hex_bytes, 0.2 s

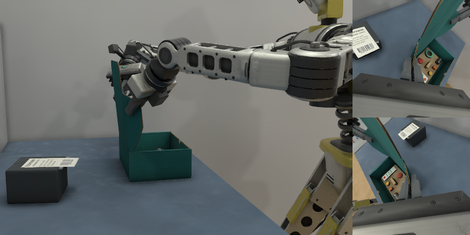R -173 141 1271, -16 64 -75, -94 13 32, 4. L -106 142 1011, -50 64 58, 68 -12 73, 3. Base. Camera 329, 0 16 99, 100 0 0

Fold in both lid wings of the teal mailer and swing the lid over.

7D87C67FD73B73D85CF327E183F7F88C3726795F35800800800
